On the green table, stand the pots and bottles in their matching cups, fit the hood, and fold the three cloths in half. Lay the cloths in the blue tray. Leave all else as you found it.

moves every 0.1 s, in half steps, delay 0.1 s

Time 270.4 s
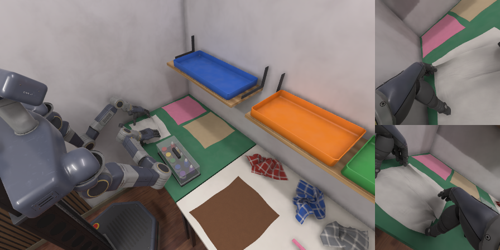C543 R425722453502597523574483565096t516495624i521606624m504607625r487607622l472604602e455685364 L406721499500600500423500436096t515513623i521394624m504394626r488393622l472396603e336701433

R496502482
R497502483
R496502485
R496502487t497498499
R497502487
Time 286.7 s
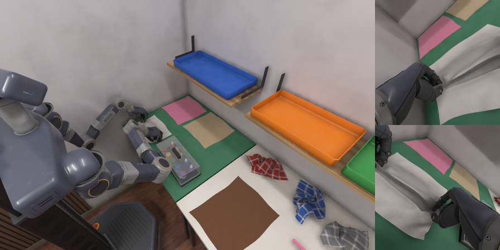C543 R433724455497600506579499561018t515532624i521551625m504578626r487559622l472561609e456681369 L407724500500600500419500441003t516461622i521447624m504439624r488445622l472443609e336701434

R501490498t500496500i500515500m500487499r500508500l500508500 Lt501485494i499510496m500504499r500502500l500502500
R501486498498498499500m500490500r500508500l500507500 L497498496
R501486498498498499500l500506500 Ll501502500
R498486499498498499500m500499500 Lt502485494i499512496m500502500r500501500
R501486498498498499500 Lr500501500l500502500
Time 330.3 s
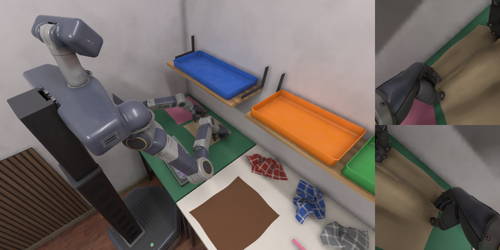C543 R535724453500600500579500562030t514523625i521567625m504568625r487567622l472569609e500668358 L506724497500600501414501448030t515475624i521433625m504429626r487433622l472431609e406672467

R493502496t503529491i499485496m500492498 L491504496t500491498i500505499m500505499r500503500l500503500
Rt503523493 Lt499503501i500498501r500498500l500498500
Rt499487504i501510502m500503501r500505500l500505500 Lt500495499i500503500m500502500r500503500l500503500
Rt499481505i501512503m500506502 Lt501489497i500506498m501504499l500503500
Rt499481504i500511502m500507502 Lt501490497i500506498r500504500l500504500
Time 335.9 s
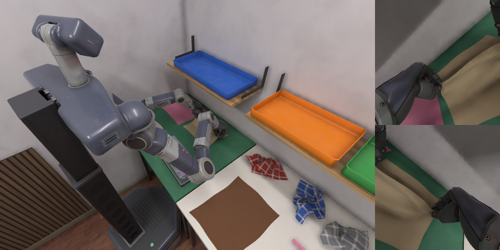C543 R534715452500600500579500561000t515538626i521551626m504551627r487547622l472549609e502667358 L504715496500600500414500448000t515454621i521442625m504444624r487447622l472445609e405672468

R498494499
hold
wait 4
L496500500
hold
L497498501
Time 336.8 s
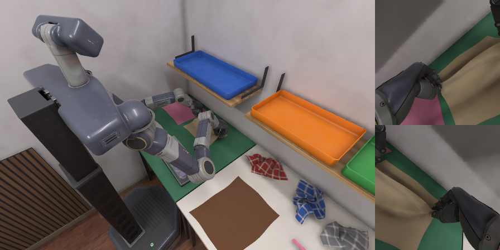C543 R534714452500600500579500561000t515538626i521551626m504551627r487547622l472549609e502667357 L504714496500600500414500448000t515454621i521442625m504444624r487447622l472445609e405672468

hold
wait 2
R496496498501500498500 L496496498501502498500
R496494498 L496494498
R496492498501500498500 L496492498501500498500
R496488498 L496490498
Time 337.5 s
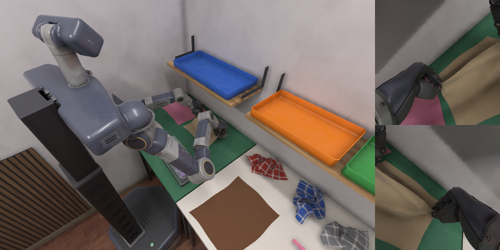C543 R534713452500600500579499561000t515538626i521551626m504551627r487547622l472549609e502667357 L504713496500600501414501449000t515454621i521442625m504444624r487447622l472445609e404672468

R496486496501500498500e504494496 L495486497502500496500
R496484496504500497500e505496494 L495484497
R496480496504500496500e501498494 L494482495502500496500
R496478496503500495500 L494480495503500495500
R494478495502500496500 L494476495503500495500
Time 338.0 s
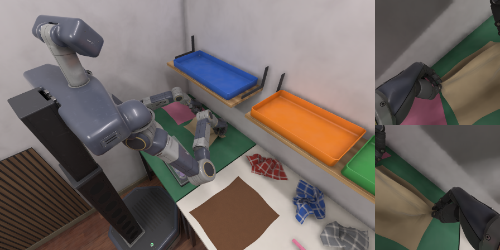C543 R533709451503600503579496561000t515538626i521551626m504551627r487547622l472549609e502667355 L503709495503600502414504449000t515454621i521442625m504444624r487447622l472445609e403673468

R492476494504500497500 L492476494502500496500
R491476491504500496500 L491478491502500496500
R492478489 L492478489502500496500
R490478488502500496500 L490478488502500496500
R491478487502500496500 L490478488502500496500
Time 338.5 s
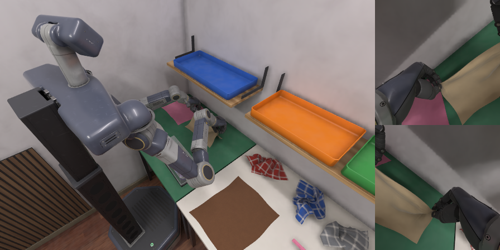C543 R532703449507600505579491561000t515538626i521551626m504551627r487547622l472549609e501667353 L502703493507600504414508449000t515454621i521442625m504444624r487447622l472445609e400675466

R490480484502500496500 L490480484502500496500
R488480483 L489482481
R489482481 L489484481501500498500
R489486481 L489484481
R488488480e497498483 L488486480
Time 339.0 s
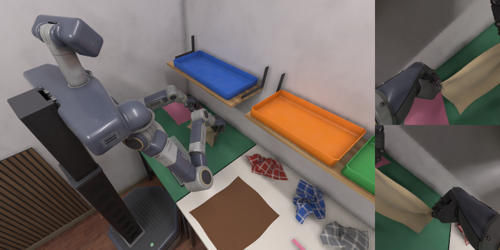C543 R530698445509599507579489561000t515538626i521551626m504551627r487547622l472549609e499668349 L500698489510599506415511449000t515454621i521442625m504444624r487447622l472445609e398676465

R487486478501500498500e496498480 L488488479
R489488477 L488490476
R489490477 L488488476
R489490477499500502500 L488490479
R487490478 L488492479
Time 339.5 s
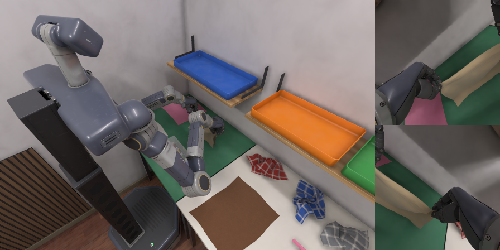C543 R527695439509599507578488561000t515538626i521551626m504551627r487547622l472549609e497668343 L497695483510599506415511449000t515454621i521442625m504444624r487447622l472445609e397678463

R487490478 L488490479
R488490479 L488490479
R489490481 L489492481499500502500
R491492482 L491492482
R492494485 L492492485
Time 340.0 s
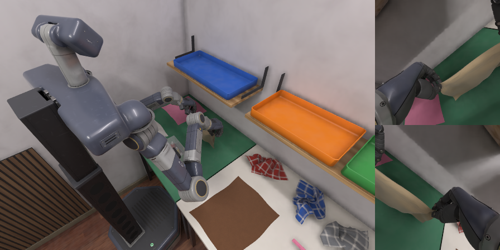C543 R524693433509599507578489561000t515538626i521551626m504551627r487547622l472549609e494669339 L494693477509599505415511449000t515454621i521442625m504444624r487447622l472445609e396679461

R491494487 L491494487
R492494489 L493494487
R494494490 L494494490
R495496493 L495496493
R496498496 L496498496
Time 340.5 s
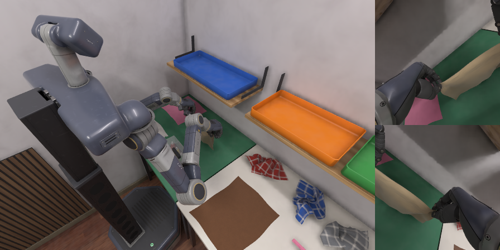C543 R523692430508599507578489561000t515538626i521551626m504551627r487547622l472549609e492669336 L493692474509599505415510449000t515454621i521442625m504444624r487447622l472445609e396680460

R497498496
hold
hold
hold
hold
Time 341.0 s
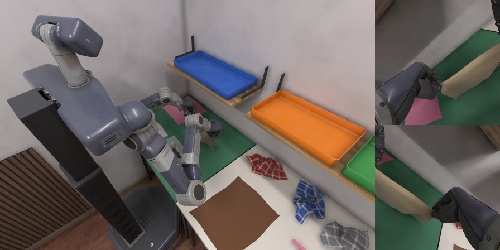C543 R523691429508599507578489561000t515538626i521551626m504551627r487547622l472549609e491669335 L493692473509599505415510449000t515454621i521442625m504444624r487447622l472445609e396680460

hold
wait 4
R499500502 L500500500
R501502503 L501500503
R503502504 L503502504
R506504505 L506506505
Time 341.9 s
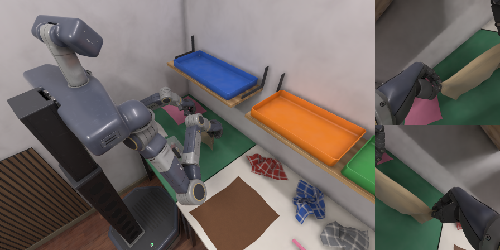C543 R523692430508599507578489561000t515538626i521551626m504551627r487547622l472549609e492669335 L493692474509599505415510449000t515454621i521442625m504444624r487447622l472445609e396679460

R508506506 L508508506
R510508507e513494506 L509508509
R512510508e513494506 L511508510
R511510510e507498508 L512510508
R512510508500500500500 L512512508
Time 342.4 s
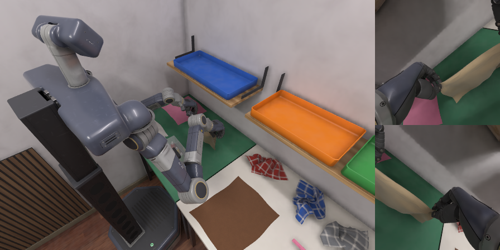C543 R527695432508599507579489561000t515538626i521551626m504551627r487547622l472549609e494668337 L496695476509599505415510449000t515454621i521442625m504444624r487447622l472445609e397679461

R512512508 L511512510
R511512510 L511512510
R511512510500500500500 L512512508
R510514507 L510514507
R510514507 L510514507500500500500
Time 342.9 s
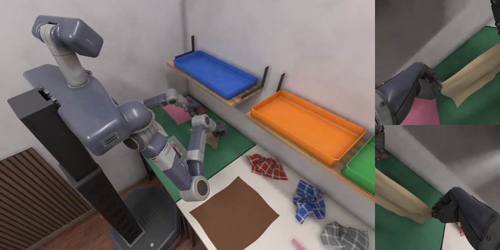C543 R530698435508599506579490561000t515538626i521551626m504551627r487547622l472549609e495668339 L500699479509599505415510449000t515454621i521442625m504444624r487447622l472445609e399678462

R510514507499500502500 L510514507
R510514507 L510514507499500502500
R510514507 L509514509
R509514509 L509514509
R510514507 L508514506e506492510
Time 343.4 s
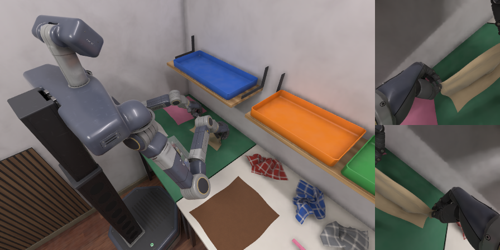C543 R534703437507600506579491561000t515538626i521551626m504551627r487547622l472549609e496668341 L504703481508600504414509449000t515454621i521442625m504444624r487447622l472445609e401676463

R508514506500500500500 L508514506500500500500
R508514506 L509514509
R510514507497500501500 L510516507499500502500
R509514509 L510516507
R509514509 L510514507
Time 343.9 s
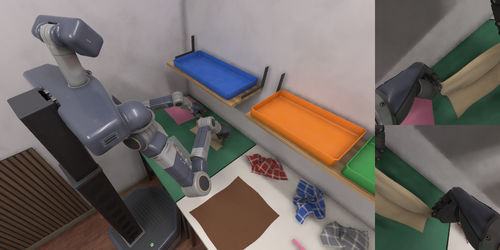C543 R537707439506600505579492561000t515538626i521551626m504551627r487547622l472549609e497668343 L507708483506600504414508449000t515454621i521442625m504444624r487447622l472445609e403675464

R510514507 L510514507
R510514507500500500500 L508514506500500500500
R510514507499500502500 L507514508499500502500
R510514507 L509514509
R510514507499500502500 L512514508
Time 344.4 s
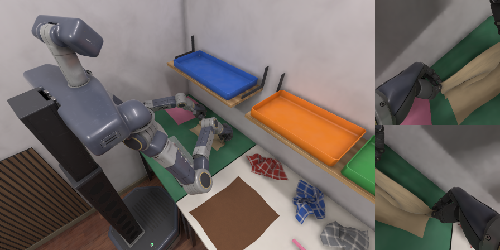C543 R540712441505600504579494561000t515538626i521551626m504551627r487547622l472549609e498668346 L510712485505600504414506449000t515454621i521442625m504444624r487447622l472445609e406673465

R510514507e512492511 L510514507497500501500
R510512507 L509512509
R509512509500500500500 L509512509
R510512507499500502500 L510512507499500502500
R510512507 L512512508
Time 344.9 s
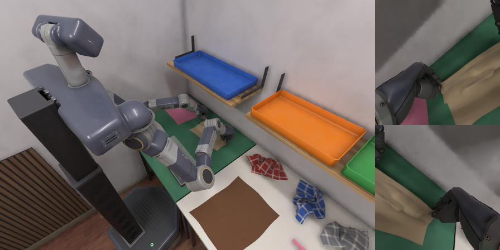C543 R544716444504600503579495561000t515538626i521551626m504551627r487547622l472549609e500667349 L513717487504600502414505449000t515454621i521442625m504444624r487447622l472445609e409671465

R512512508499500502500 L512512508
R512510511 L511510510500500500500
R512508511 L511508510499500502500
R511510510498500499500 L512510508
R512508508497500501500 L513508509
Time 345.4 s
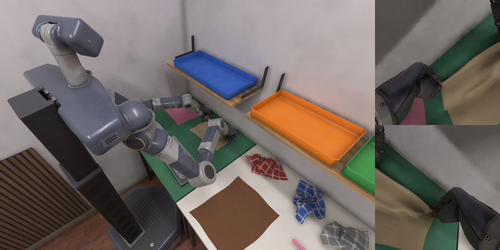C543 R548719446502600502579497561000t515538626i521551626m504551627r487547622l472549609e502666352 L517720490502600501414503449000t515454621i521442625m504444624r487447622l472445609e414667466

R512506508 L511506510
R510504507 L509504509500500500500
R508504506 L506504505
R504502504 L504502504
R501500503 L503500504499500502500
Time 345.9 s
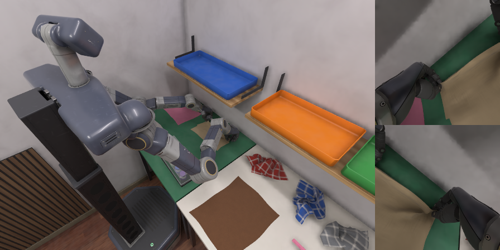C543 R551722448502600501579498561000t516538626i521551626m504551627r487547622l472549609e504664356 L521722492502600501414503449000t515454621i521442625m504444624r487447622l472445609e419663466

R499500502500500500500
hold
hold
L496500500
hold
hold
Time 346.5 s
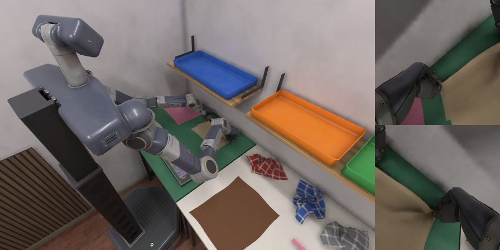C543 R551722449502600501579498561000t516538626i521551626m504551627r487547622l472549609e505664357 L521722492501600501414502449000t515454621i521442625m504444624r487447622l472445609e420662466

hold
R496498500
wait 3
Rt501520492i499490496m500496497r500503500l499503501 Lt501494497i499508497m500498500r500498500l500497500
Rt500502497i500508501m500510499r499514502l497512502 Lt500509502i500496500m500489502r499488501l498488502
R498496499t499482500i500522501m500522500r498528501l499525501 Lt500526503i500483500m500480502r500482501l499481501
Rt499473500i499526499m501525501r499528500l501525500 Lt500531503i500481500m500484501r501480500l501481500
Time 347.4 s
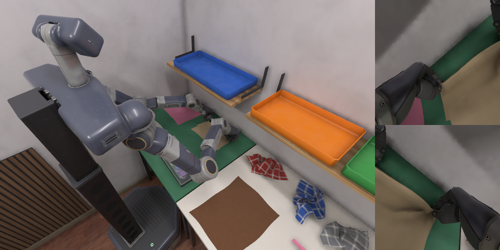C543 R551722449502600501579498561001t516540624i522555627m504556626r487556623l470557611e504664357 L521722493501600501414502449005t515459622i521440625m504437625r487439622l471437611e420662466

Rm501516499r501518499l502517499 L498496499i500483500m500487500l501487499
Ri499510499m500510499r502508498l502509499 Lr500490499l501490499
Rl501506499
Rl501504499
Rr500501500
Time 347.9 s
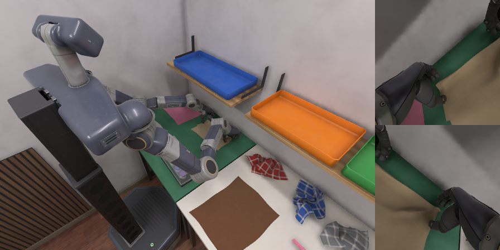C543 R551722449502600501579498561052t515513625i521580626m504580626r487580621l472582610e505664357 L521722492501600501414502449051t515486624i521420625m504420625r487419622l472417610e421662466

L496498500
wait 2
R497496501 L498496499
R497494501 L498494499
R496492500
R496492498 L496494500
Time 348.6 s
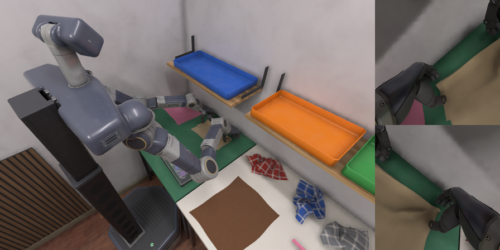C543 R551721449502600501579498561052t515513625i521580626m504580626r487581621l472583609e505664357 L521722492501600501414502449052t515487624i521420625m504420625r487419622l472417610e420662466

R498490499 L496492500
R498488499 L498492499
R498486499 L498492499
R498484499 L496490498
R497482501e511488501 L496492500
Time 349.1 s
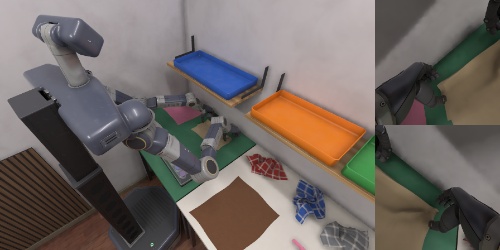C543 R551718449502600501579498561052t515513625i521580626m504580626r487581621l472583609e505664356 L521720492501600501414502449052t515487624i521420625m504420625r487419622l472417610e420662466

R497480501 L497492501
R498482499 L498492499
R498484499 L498492499
R498488499 L496494500
hold
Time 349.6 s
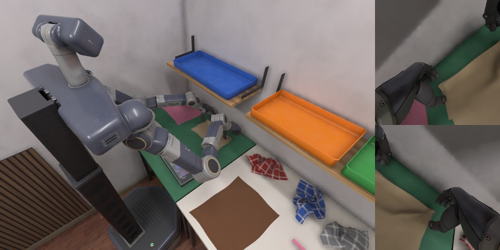C543 R551714449502600501579498561052t515513625i521580626m504580626r487581621l472583609e507662356 L521718492501600501414502449052t515487624i521420625m504420625r487419622l472417610e420662466

hold
hold
L498500499501500498500
L499500497502500496500
L497500496503500495500
L497502496503500495500
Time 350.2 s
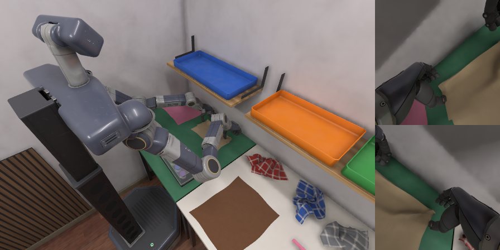C543 R551714449502600501579498561052t515513625i521580626m504580626r487581621l472583609e507662356 L521718492503600502414503449052t515487624i521420625m504420625r487419622l472417610e419662466

L497504496504498493500
L498504495504498491500
L500504496504500491500
L500506496504500493500
L500508496503500495500
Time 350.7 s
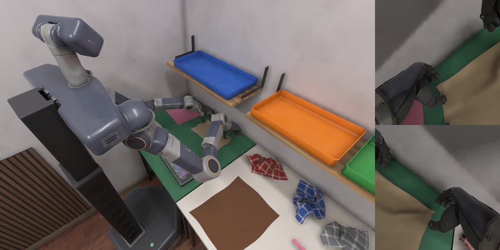C543 R551714449502600501579498561052t515513625i521580626m504580626r487581621l472583609e507662356 L522720491510599506415511449052t515487624i521420625m504420625r487419622l472417610e416666465

L497510496502500496500
L496510498502500496500
L496510500
L498506499
L498504499
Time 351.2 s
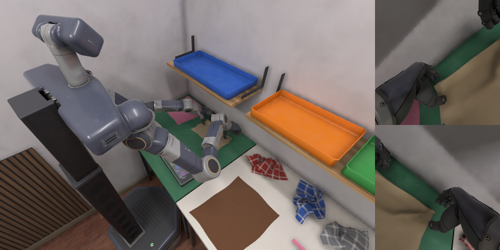C543 R551714449502600501579498561052t515513625i521580626m504580626r487581621l472583609e507662356 L522723491513599507415515449052t515487624i521420625m504420625r487419622l472417610e415667464

R497498501
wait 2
R498498499 L496504500
hold
L497504501
L501504503
L504504506t501499500
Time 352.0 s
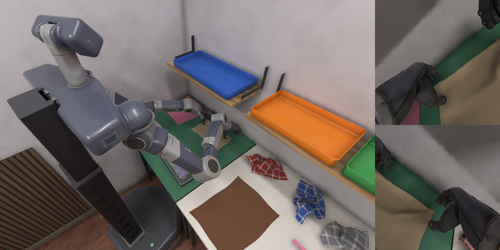C543 R551714449502600501579498561052t515513625i521580626m504580626r487581621l472583609e507662356 L523723491512599507415514449053t514488624i521420625m504420625r487419622l472417610e416667464

L505504507
L505504507t501496500
L505504507
L504504509t501495501
L504504509
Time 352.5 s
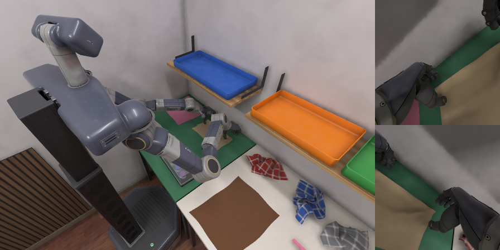C543 R551714449502600501579498561052t515513625i521580626m504580626r487581621l472583609e507662356 L525723493512599507415514449054t515489624i521420625m504420625r487419622l472417610e419664464

L505504507
L505506507t500495500
L506506510t500494499
L506506510
L505504507
